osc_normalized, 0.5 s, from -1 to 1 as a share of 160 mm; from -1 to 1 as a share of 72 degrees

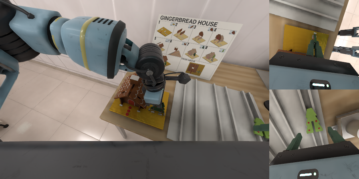R 251 -530 58, 17 -7 -98, -43 -90 0, 90. L 360 -104 93, -10 -32 -94, -94 34 -1, 5. Base. Head 0 54. Camera 190 0 433, 59 0 -81, 0 -100 0

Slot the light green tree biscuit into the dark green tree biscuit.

[-0.001, 0.004, -0.184, 0.000, 0.000, 0.000, -0.63, 0.001, -0.001, -0.097, 0.000, 0.006, -0.007, 1.00, 0.000, 0.000, 0.000, 0.000, 0.000]
